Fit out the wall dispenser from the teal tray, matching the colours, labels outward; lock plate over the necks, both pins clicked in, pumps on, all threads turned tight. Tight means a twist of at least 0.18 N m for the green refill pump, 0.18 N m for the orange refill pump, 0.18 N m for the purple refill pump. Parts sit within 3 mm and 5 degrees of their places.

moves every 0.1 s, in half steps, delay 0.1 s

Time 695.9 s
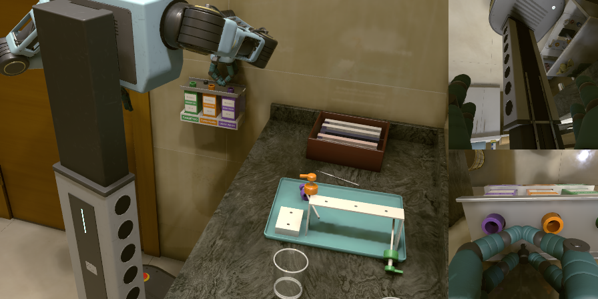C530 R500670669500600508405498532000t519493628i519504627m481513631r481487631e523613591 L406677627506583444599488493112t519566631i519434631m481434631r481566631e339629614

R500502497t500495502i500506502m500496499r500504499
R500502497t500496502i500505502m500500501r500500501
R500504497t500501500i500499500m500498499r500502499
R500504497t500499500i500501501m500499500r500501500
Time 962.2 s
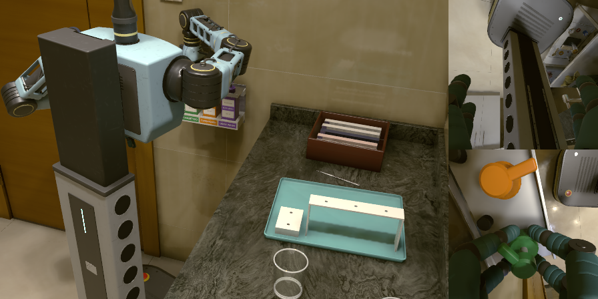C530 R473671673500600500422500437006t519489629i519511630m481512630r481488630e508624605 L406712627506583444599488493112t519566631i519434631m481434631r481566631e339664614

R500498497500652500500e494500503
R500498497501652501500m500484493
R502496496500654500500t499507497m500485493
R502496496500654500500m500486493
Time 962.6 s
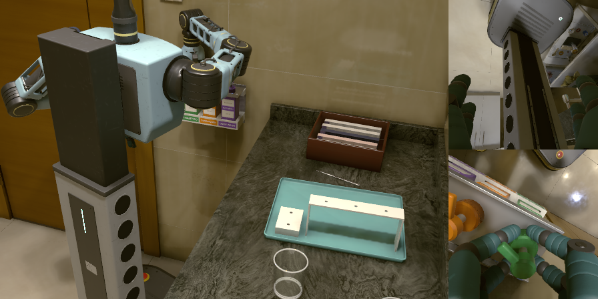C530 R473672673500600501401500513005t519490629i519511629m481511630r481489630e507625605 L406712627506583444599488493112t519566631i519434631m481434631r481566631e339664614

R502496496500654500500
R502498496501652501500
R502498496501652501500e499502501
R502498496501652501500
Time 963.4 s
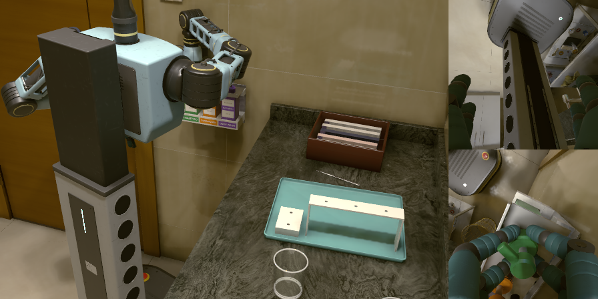C530 R473672673500600500507500600005t519490629i519511629m481511630r481489630e506628605 L406712627506583444599488493112t519566631i519434631m481434631r481566631e339664614

R500496497501646501500
R502496496501608501500
hold
hold
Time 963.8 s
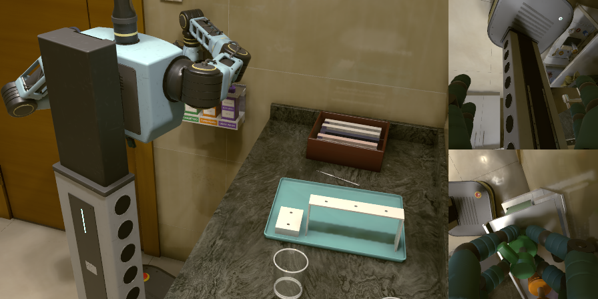C530 R473672673500600500571500571005t519489629i519511629m481510629r481489630e506630605 L406712627506583444599488493112t519566631i519434631m481434631r481566631e339664614

R500496497t499503499i500492497m500491496r500509496
hold
hold
R500494497500498500500i500494498m500493497r500507497
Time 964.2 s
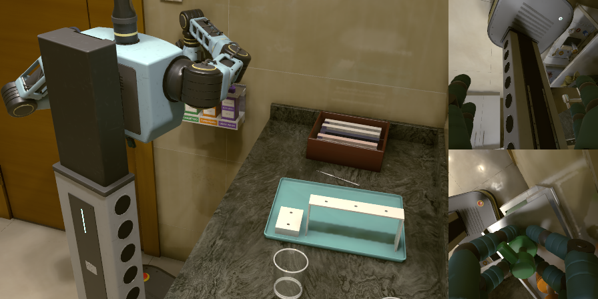C530 R473672673500600500575500566006t519489630i519511629m481511630r481488630e506630605 L406712627506583444599488493112t519566631i519434631m481434631r481566631e339664614

R499494496499496499500t500501499i500498499m500498499r500503499
R499492496499494499500t500499500i500501500m500501500r500499500
R499494493500490500500t500497500i500503500m500503500r500497500
R500494494500482500500t500495500i500505500m500505500r500496500e503490500
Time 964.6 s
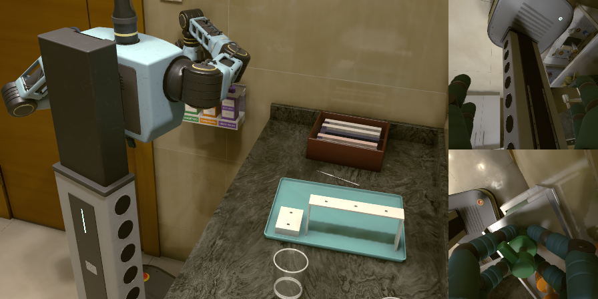C530 R473671673500600500573500568012t519486630i519514630m481514630r481485630e505629605 L406712627506583444599488493112t519566631i519434631m481434631r481566631e339664614

R500496494500470500500t500492501i500507500m500508500r500493500
R502496496500436500500t500492501i500508500m500509500
R500498497500400500500t500495501i500507501m500506501
R500500497500370500500i500503501m500503501r500498501
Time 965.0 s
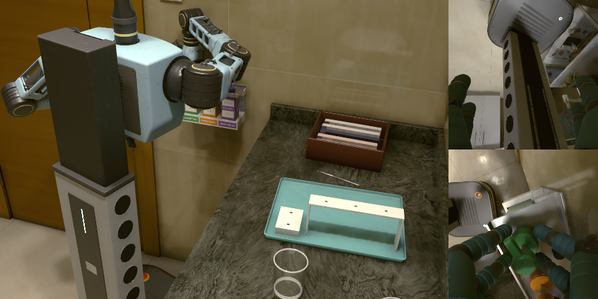C530 R473671673500600500552500585027t519479631i519521630m481521630r481480630e506628605 L406712626506583444599488493112t519566631i519434631m481434631r481566631e339664614

R500500497500356500500i500500501m500500501
R500500497500350500500
R500498497500348500500e501486501
R500498497500348500500
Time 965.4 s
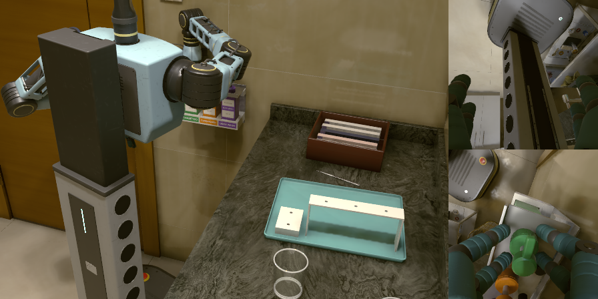C530 R473671673500600500478500597026t519480630i519522631m481522631r481479631e506627605 L406712627506583444599488493112t519566631i519434631m481434631r481566631e339664614

R502498496500348500500t499499501
R502500496500348500500
R502500496499348499500
R500500497499348499500
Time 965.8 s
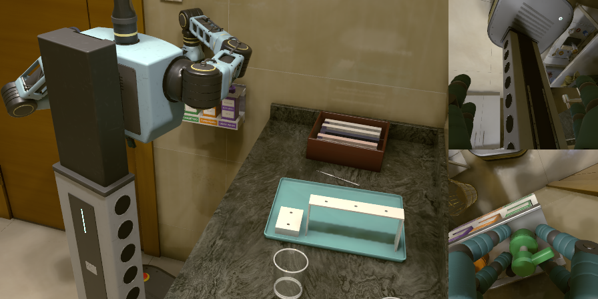C530 R473671673500600500409500542027t518479631i519521631m481521631r481479631e507626605 L406712627506583444599488493112t519566631i519434631m481434631r481566631e339664614

R500498497500348500500e500490500
R500498497500348500500
R500498497500348500500
R500498497500348500500
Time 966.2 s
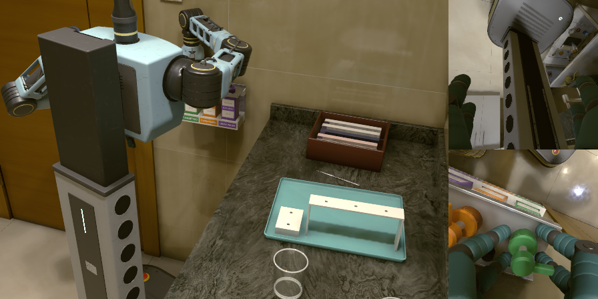C530 R473671673500600500404500474026t518478631i519520631m481521631r481479631e507624605 L406712627506583444599488493112t519566631i519434631m481434631r481566631e339664614

R500500494500346500500i500502500
R502500496500346500500e501488501
R501500499500348500500
R501500499500348500500
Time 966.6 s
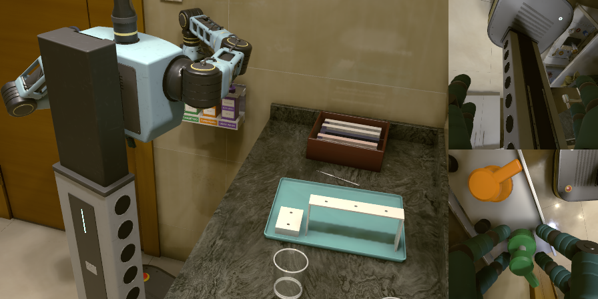C530 R473671673500600500453500412027t518478631i519522631m481521631r481479631e507623605 L406712626506583444599488493112t519566631i519434631m481434631r481566631e339665614

R501498499500356500500
R500498497500392500500
hold
R500498497
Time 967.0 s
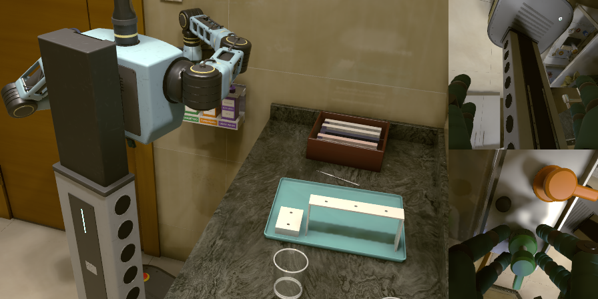C530 R473671673500600500514500401027t518478631i519522631m481521631r481479631e507623605 L406712627506583444599488493112t519566631i519434631m481434631r481566631e339665614

Rm500501500
hold
Rm500502500
Rt500506500i500494500m500496500r500506500
Ri500490500
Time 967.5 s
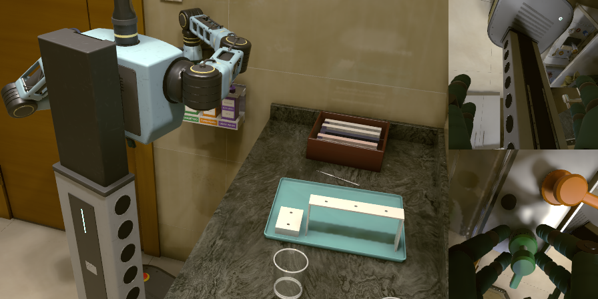C530 R473671673500600500518500402027t518479631i519522631m481521631r481479631e507623605 L406712627506583444599488493112t519566631i519434631m481434631r481566631e339665614

R500498497500504500500t500506500i500495500r500506500
R500498497500506500500t500505500i500495500m500495500r500506500
R500498497500510500500i500497500m500495500
R500498497501518499500t500502499i500499500m500499500r500502499
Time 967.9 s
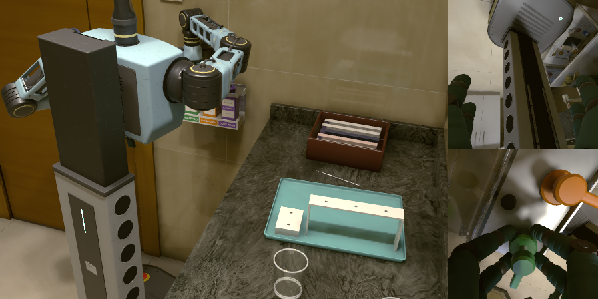C530 R473671673500600500516500401013t518486632i519515631m481516631r481485632e507623605 L406712627506583444599488493112t519566631i519434631m481434631r481566631e339665614

R502500496501530499500t500505497i500492497m500494497r500508496
R502500496501564501500t500510495i500485493m500487494r500515493
R502500496501600501500t500512495i500482492m500483493r500518492
R500498497501630501500t500509497i500486494m500487495r500514494e499498501
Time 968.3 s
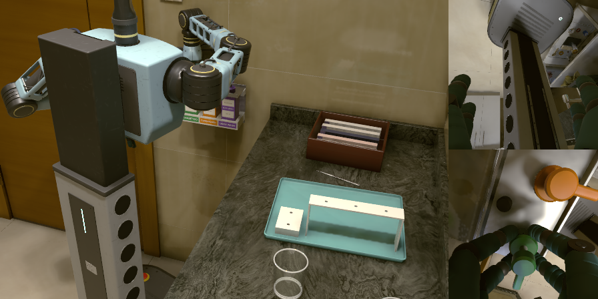C530 R473671673500600500496500400008t518488630i519512630m481513630r481488630e507624605 L406712627506583444599488493112t519566631i519434631m481434631r481566631e339665614

R500498497500644500500t500507497i500489495m500490496r500512495
R500498497500650500500t500508497i500487494m500488495r500514494
R500498497500652500500t500510496i500485493m500486494r500515493
R500498497500652500500i500484492m500485493r500516492
